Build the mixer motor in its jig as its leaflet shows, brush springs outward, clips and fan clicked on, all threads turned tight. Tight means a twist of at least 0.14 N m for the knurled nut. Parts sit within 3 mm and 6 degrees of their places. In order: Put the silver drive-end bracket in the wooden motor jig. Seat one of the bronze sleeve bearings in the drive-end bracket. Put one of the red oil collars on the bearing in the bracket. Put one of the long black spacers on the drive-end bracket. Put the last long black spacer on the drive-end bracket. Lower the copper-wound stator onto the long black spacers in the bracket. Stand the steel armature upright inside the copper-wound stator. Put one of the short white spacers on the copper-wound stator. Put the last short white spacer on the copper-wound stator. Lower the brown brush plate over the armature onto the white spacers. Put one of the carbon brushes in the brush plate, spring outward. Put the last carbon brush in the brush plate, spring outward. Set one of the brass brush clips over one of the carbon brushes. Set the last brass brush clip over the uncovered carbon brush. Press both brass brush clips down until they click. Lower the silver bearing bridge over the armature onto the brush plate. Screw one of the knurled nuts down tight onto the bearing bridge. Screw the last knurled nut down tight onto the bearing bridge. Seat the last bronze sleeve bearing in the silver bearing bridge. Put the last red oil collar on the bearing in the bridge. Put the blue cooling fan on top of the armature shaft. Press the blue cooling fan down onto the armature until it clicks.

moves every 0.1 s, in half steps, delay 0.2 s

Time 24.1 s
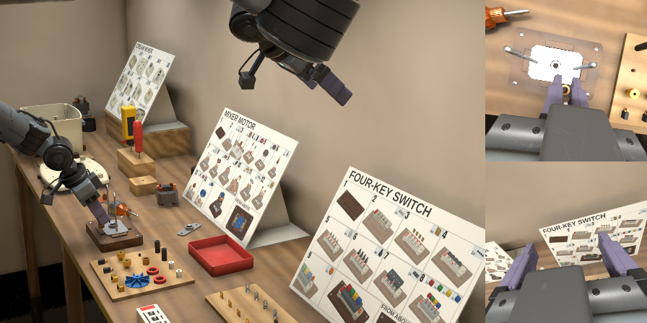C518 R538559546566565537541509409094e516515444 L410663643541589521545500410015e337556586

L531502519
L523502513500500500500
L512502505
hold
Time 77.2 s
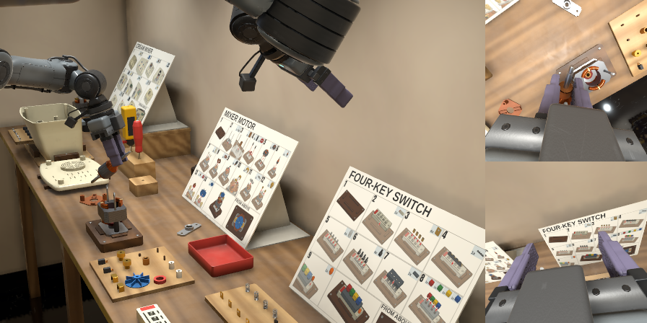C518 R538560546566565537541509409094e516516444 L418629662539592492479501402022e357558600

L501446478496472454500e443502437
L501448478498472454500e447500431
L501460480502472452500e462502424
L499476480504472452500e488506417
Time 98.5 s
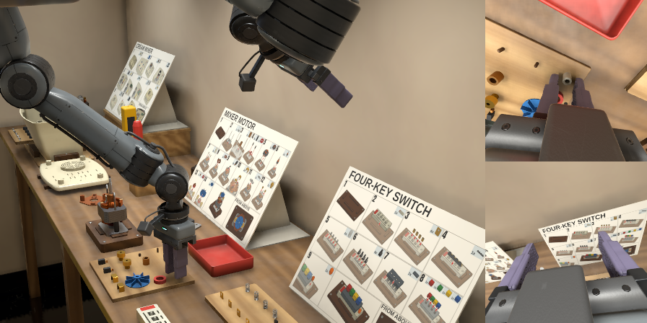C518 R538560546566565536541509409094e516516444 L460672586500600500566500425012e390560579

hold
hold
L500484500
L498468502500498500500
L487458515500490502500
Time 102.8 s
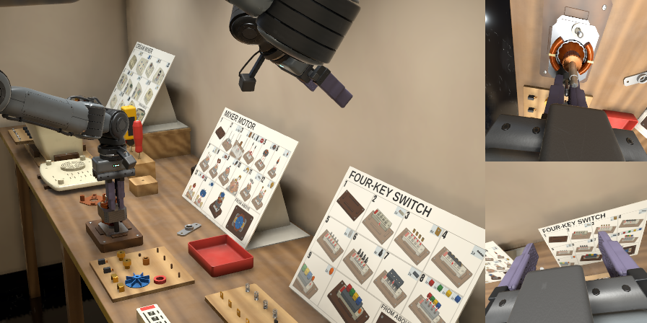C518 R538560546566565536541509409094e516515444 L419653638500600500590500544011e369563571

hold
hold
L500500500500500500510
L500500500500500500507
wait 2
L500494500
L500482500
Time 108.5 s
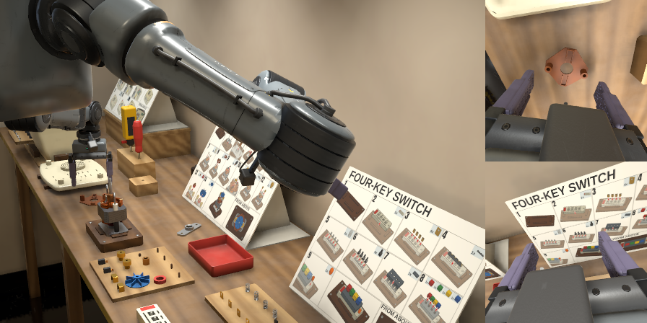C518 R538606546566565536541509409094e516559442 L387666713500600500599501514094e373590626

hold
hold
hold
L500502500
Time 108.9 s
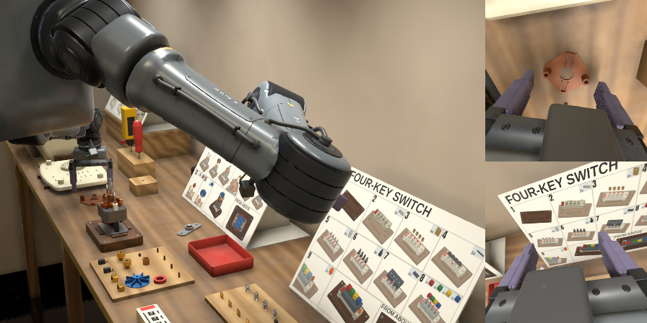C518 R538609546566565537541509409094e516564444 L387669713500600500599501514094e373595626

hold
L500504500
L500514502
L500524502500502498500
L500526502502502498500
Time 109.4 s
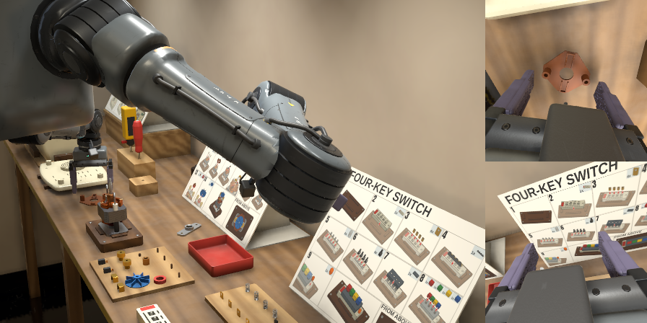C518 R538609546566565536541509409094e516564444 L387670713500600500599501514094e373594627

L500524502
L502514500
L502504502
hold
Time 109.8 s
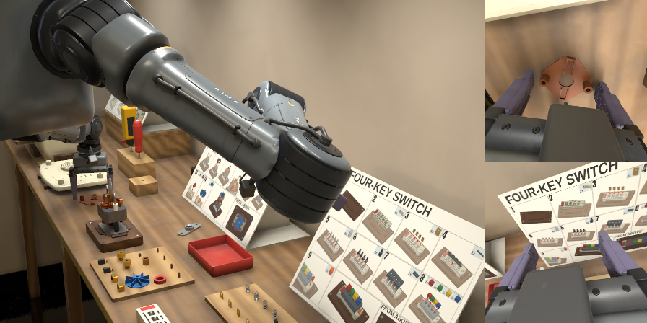C518 R538609546566565536541509409094e516564444 L387676713500600500599500513094e373593628

L498500498500500500473
hold
L500502500
hold
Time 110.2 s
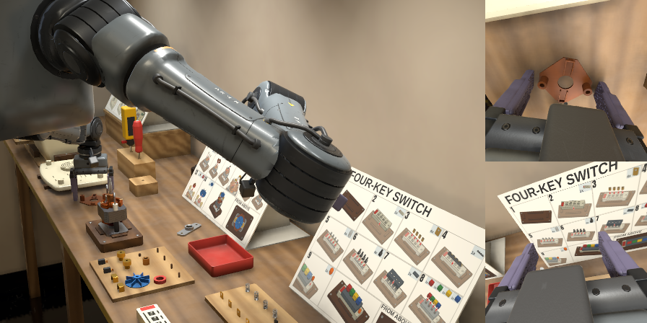C518 R538609546566565536541509409094e516564444 L387676713500600501599500513094e373593628

hold
hold
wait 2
R500498500 L500498500
R500490500e500490500 L500490500e500490500
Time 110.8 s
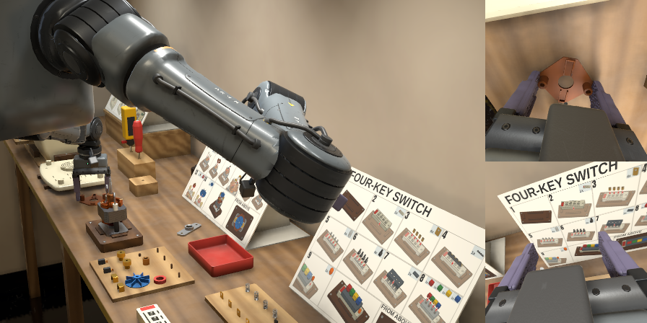C518 R538609546566565536541509409094e516564444 L387676713500600500599500513078e373593628

R500480500e500476498 L500478498e500476500
R500468502e500464498 L500468500e500464500
R500460500e500462502 L500460500e500460500
R500450500e498472510 L500450500e500462498
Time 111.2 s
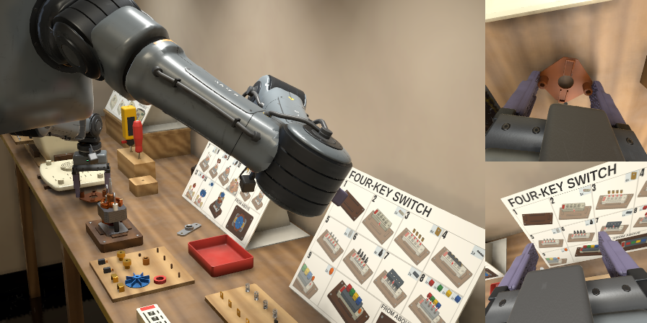C518 R538604546566565536541509409094e516560444 L387671713500600500599500513078e373588628

R498448502e497478514 L500448500e500462496
R500452502e498472510 L500452500e500460498
R500458500e500464504 L500458500e500458500
R500464498e500456498 L502464500e502458502
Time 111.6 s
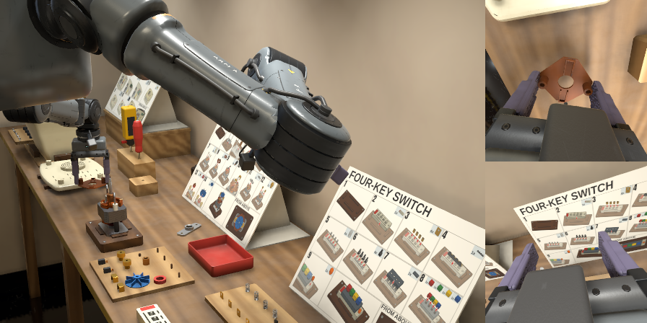C518 R538593546566565537541509409094e515553446 L387660713500600501599500513078e373580628

R500462500e500458498 L500462500e502458502
R500458500e500460500 L500458500e500458500
R500458500e500460502 L500458500e500458500
R500458500e500460502 L500458500e500460500
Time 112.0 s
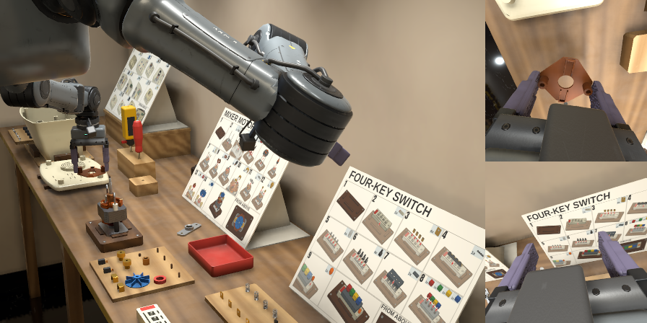C518 R538584546567565536541509409094e515544446 L387651713500600500599500513078e373570628

R500458500e500462502 L500458500e500460500
R500462500e500456496 L500462500e500458502
R500462500e500456498 L500460500e500458502
R500458500e500462502 L500458500e500460500
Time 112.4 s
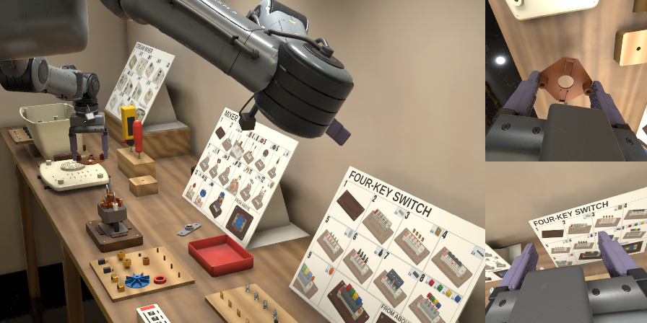C518 R538574546567565536541509409094e515535445 L387641713500600500599500513078e373561628

R500458502e500462502 L500460500e500460500
R500460500e500458498 L500462498e500458500
R500460500e500454498 L500460500e500458502
R500464500e502450494 L500464500e502456502
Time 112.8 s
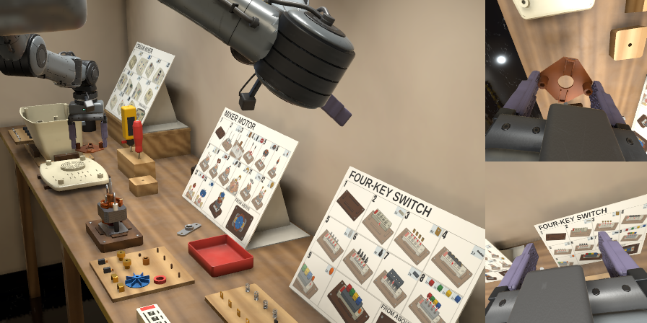C518 R538565546567565536541509409094e515526446 L387632713500600500599500513078e373552628

R500472500e505440486 L500472500e502456506
R500484500e503458488 L500484500e500470504
Re500486496
hold
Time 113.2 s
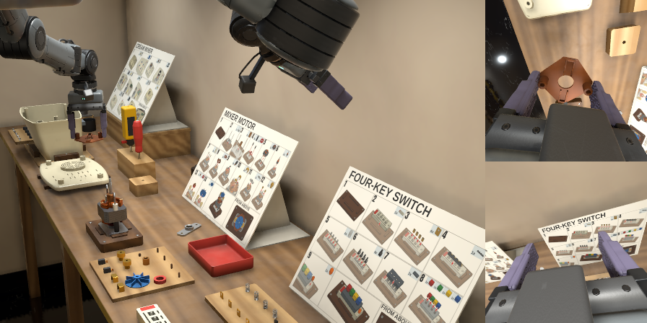C518 R538560546567565536541509409094e516515444 L387627713500600500599500513078e373543629

hold
hold
R500498500
L502498496500502500500
L507500482500508500500
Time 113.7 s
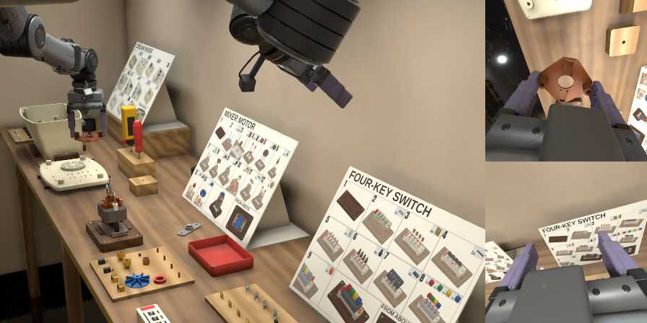C518 R538560546566565536541509409094e516516444 L387627713500600500599500513078e373544628

L514502467500518500500
L521504447500528500500
L527504431500538500500
L534506418500544500500
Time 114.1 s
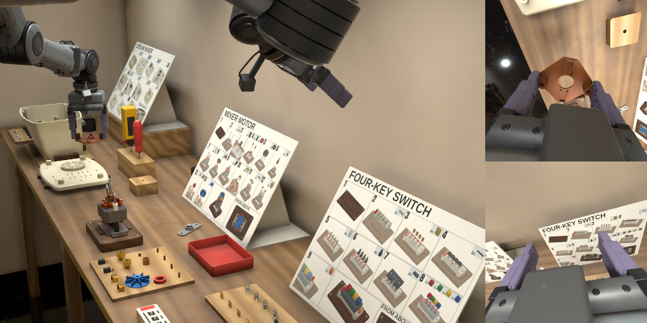C518 R538560546566565536541509409094e516516444 L390627706500600501600500500078e372549620

L536506410498548500500
L539506406498550500500
L538506408500550500500
L539508406500552500500
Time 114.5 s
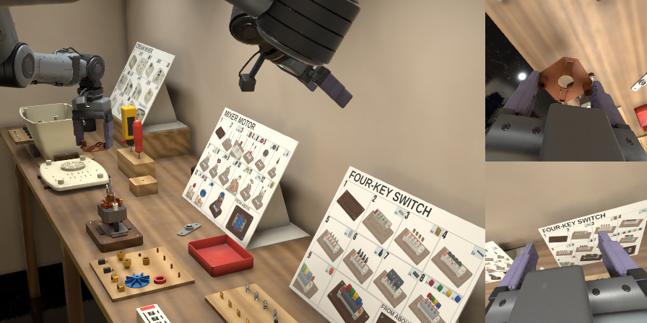C518 R538560546566565536541509409094e516516444 L399628684500600501592500460078e371558603

L538506408498550500500
L538506408498550500500
L538506408498550500500
L536508408500550500500
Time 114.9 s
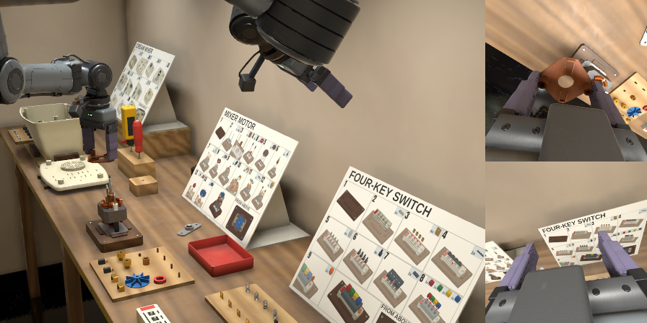C518 R538560546566565536541509409094e516516444 L406629666500600501573500431078e369562587

L534514418500546500500
L523532441498530500500
L514544469498516500500
L505540488
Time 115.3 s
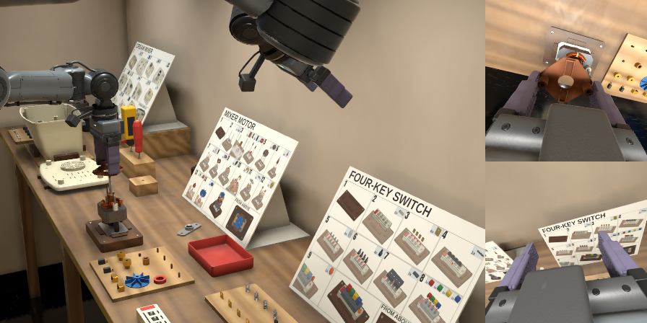C518 R538560546566565536541509409094e516516444 L414635648500600500546500411078e364563579

L500526498500502498500
L500512502
L500504502
hold
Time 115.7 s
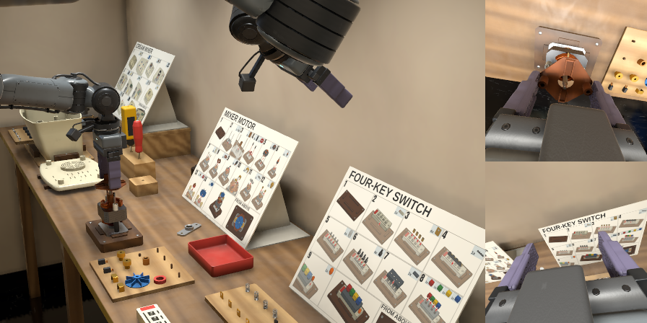C518 R538560546566565536541509409094e516516444 L414640647501600500544500410078e361563581

hold
L500500500
L500502500
L498508500
L498512500
L500516500
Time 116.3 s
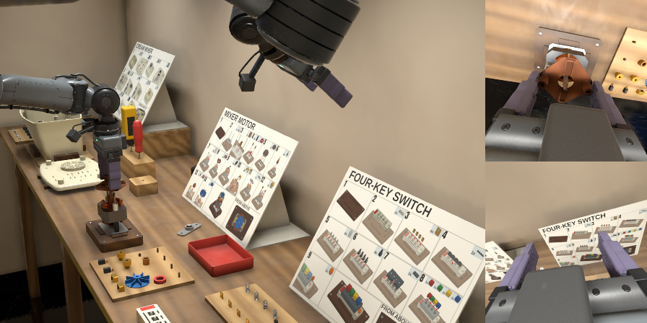C518 R538560546566565536541509409094e516516444 L414640647501600500544500410078e361563582

L500520500
L500518500
L500518500
L500516500
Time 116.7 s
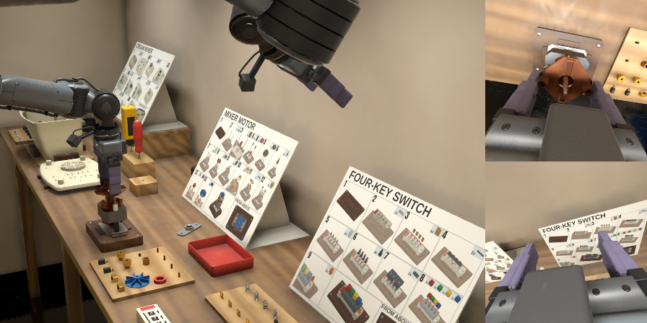C518 R538560546566565536541509409094e516516444 L414644647501600500544500410078e360562584

L500516500
L500516500
L500514500
L500508500
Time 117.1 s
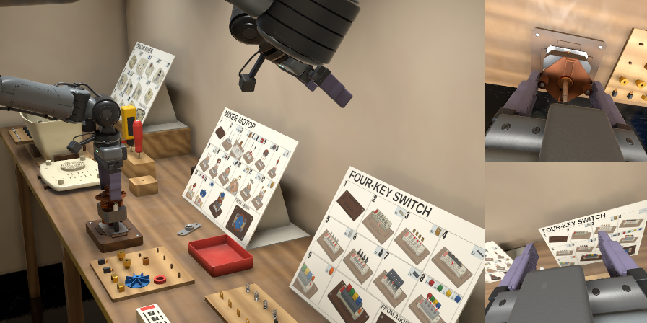C518 R538560546566565536541509409094e516516444 L414648647501600500544500410078e359562586

hold
hold
L500502498500500500510
L500502498500500500506
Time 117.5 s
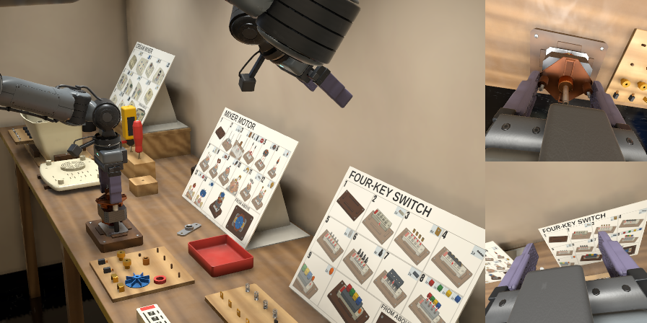C518 R538560546566565536541509409094e516516444 L414649647501600500544499410078e359562586

hold
hold
hold
hold
L498496500
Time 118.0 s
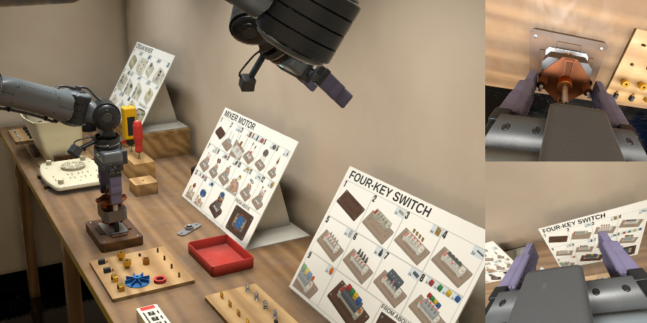C518 R538560546566565536541509409094e516516444 L414650647501600500544500410084e359562586

L500484500
L500468500
L502450500
L500438498
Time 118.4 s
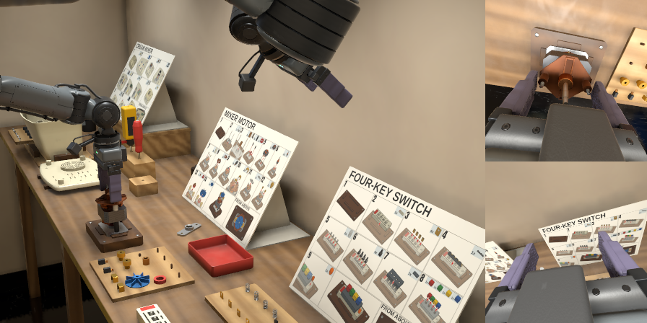C518 R538560546566565536541509409094e516516444 L414646647501600500544500410084e359562584

L502440490
L501450476
L503472444500500502500
L504500416500500502460
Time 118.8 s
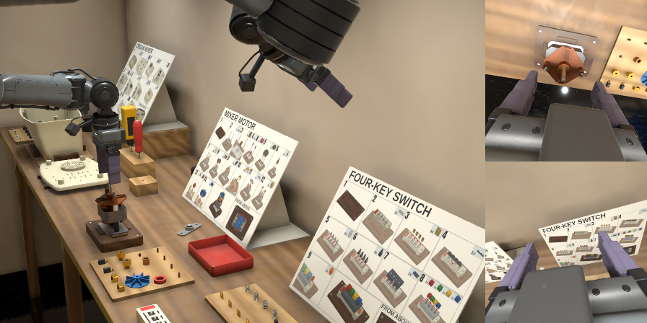C518 R538560546567565536541509409094e516516444 L414632643501600500545500410084e363563576

L506534412500500500460
L506562422500500500460
L503578432
L505586436500500500460
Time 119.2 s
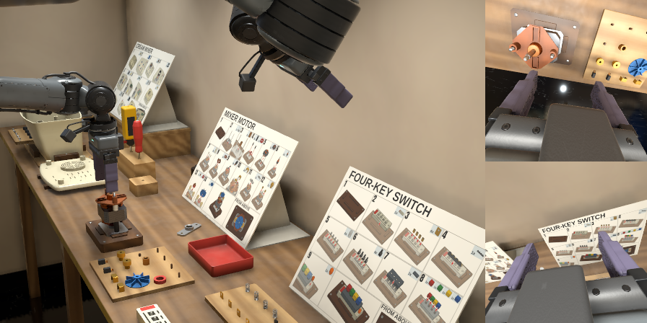C518 R538560546566565536541509409094e516516444 L415639627500600500544500410079e352561570

L503588438500500500460
L503584440500502498470
L503574446
L500562456500500500500
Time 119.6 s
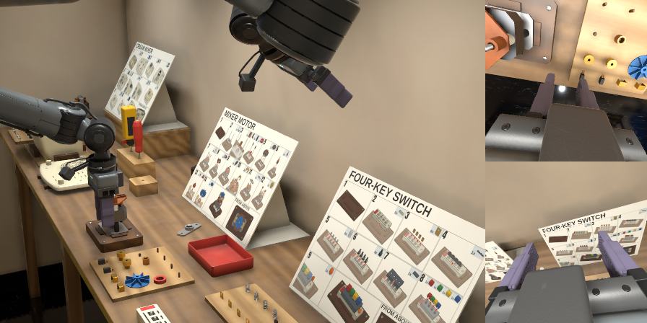C518 R538560546566565536541509409094e516516444 L416658613500600500544500410021e346560577

L502544468
L503526480
L502512490
L500504496
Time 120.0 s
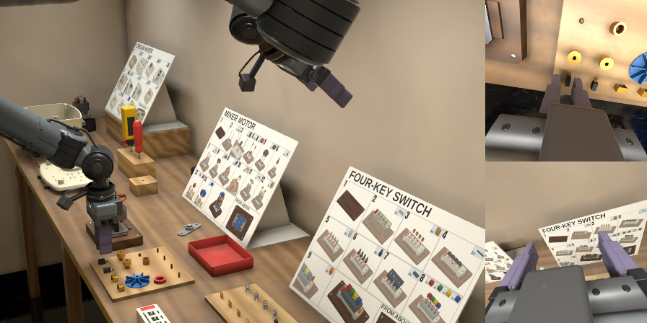C518 R538560546567565536541509409094e516516444 L416669605500600500544501410020e349561578

hold
hold
L500508500
L500516500
L500518500
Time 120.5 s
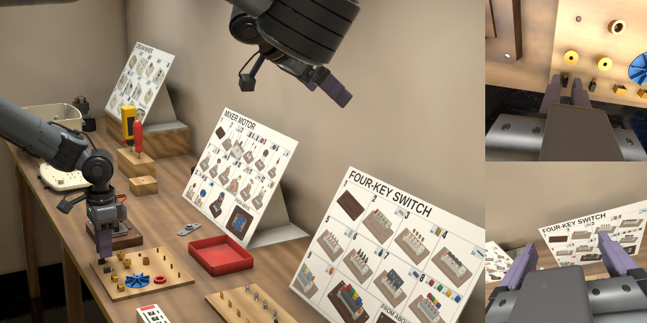C518 R538560546566565536541509409094e516516444 L416669605500600500544501410020e349561578

L500516502
hold
L500502500
L500500498500500500480
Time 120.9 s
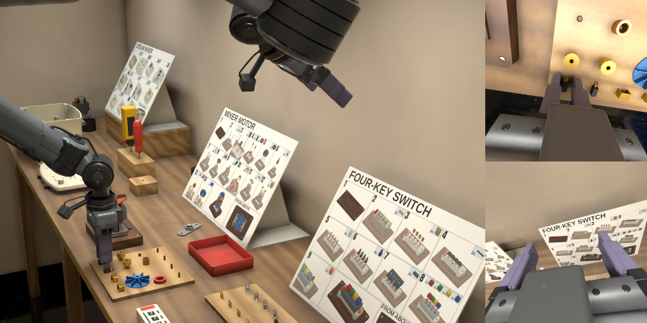C518 R538560546567565536541509409094e516516444 L416673605500600500544501410020e351561579

hold
hold
hold
hold
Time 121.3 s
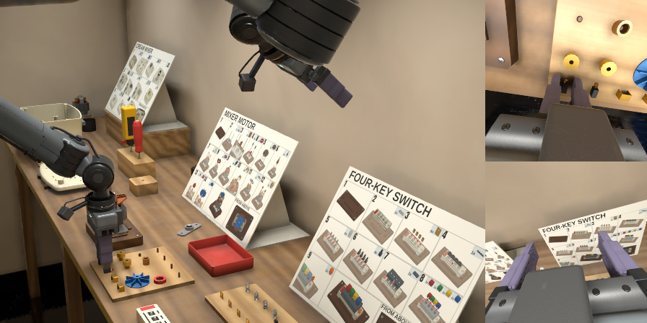C518 R538560546566565536541509409094e516516444 L416673605500600500544501410019e351561579

hold
hold
hold
L500486502
L500468506
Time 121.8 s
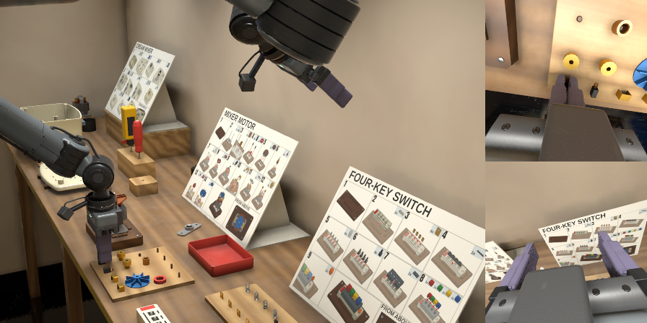C518 R538560546566565536541509409094e516516444 L416673605500600500544500410007e351561579

L501452522498500498500
L504442540496500498500
L505434556494498498500
L509430566494498498500
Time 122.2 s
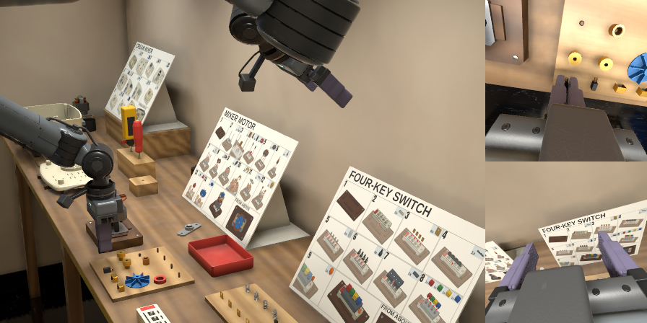C518 R538560546566565537541509409094e516516444 L417663609501600499544499410007e347561577

L509428572494500500500
L508428574494500500500
L507430572494500498500
L506430574496500498500
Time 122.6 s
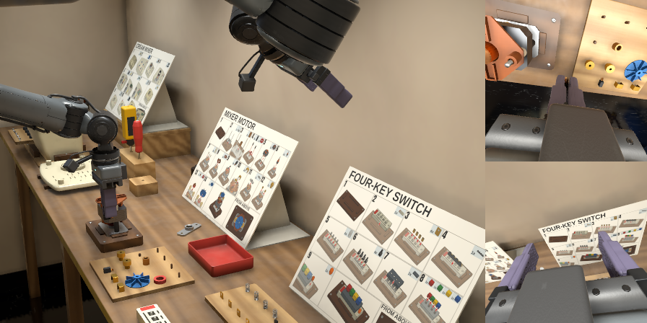C518 R538560546567565537541509409094e516516444 L418645627503600494544494411007e355562574

L506434576496498500500
L508444578494498500500
L509480572494500498500
L507520562494500498500
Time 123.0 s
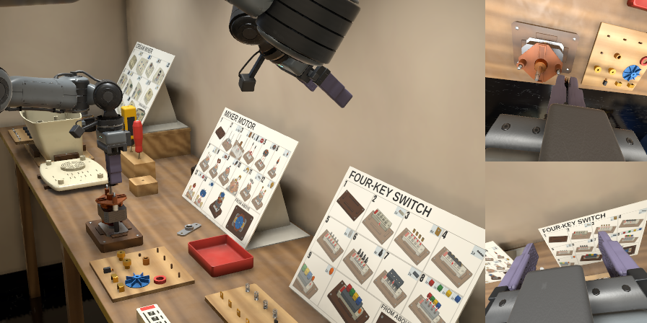C518 R538560546567565536541509409094e516516444 L419633642504599491545490411007e373563576

L502548538
L503560514
L500552498
L498534498
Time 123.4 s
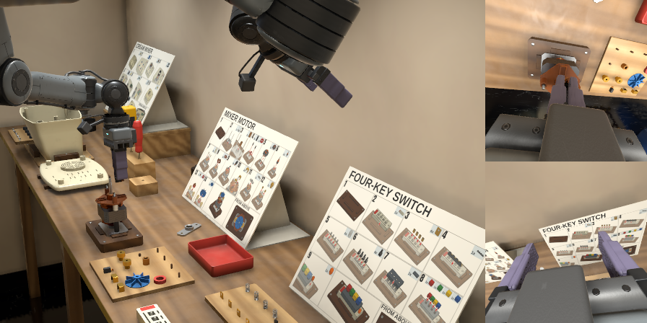C518 R538560546566565537541509409094e516516444 L421641651505599488545487412007e373562589

L498518500
L500506500
hold
hold
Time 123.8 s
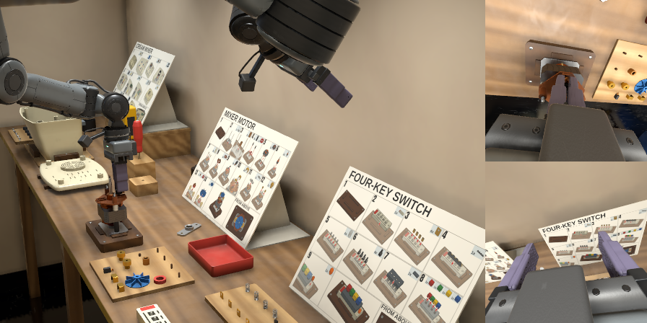C518 R538560546566565536541509409094e516516444 L420646651505599488545487412007e371561591

hold
L498502498
L498504498
L498504500
L498502502
